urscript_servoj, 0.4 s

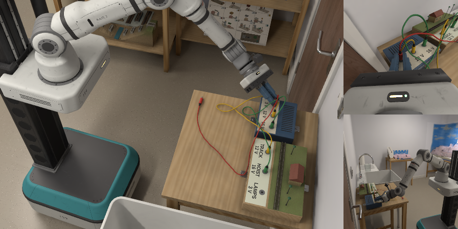R joints -22 60 81 -105 46 138, 820 138 69, 80 -43 -42, -48 -88 0, 10. Torso joints 549. Base. Camera 792 -867 1175, -20 58 -79, 94 33 0
servoj([-0.3834, 1.0521, 1.4076, -1.8281, 0.8113, 2.4106])
rq_move(232)
set_torso([0.549])
set_base([0.000, 0.000, 0.0000])

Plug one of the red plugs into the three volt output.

servoj([-0.3819, 1.1032, 1.3761, -1.8380, 0.8136, 2.4261])
rq_move(255)
set_base([0.000, 0.000, -0.0002])
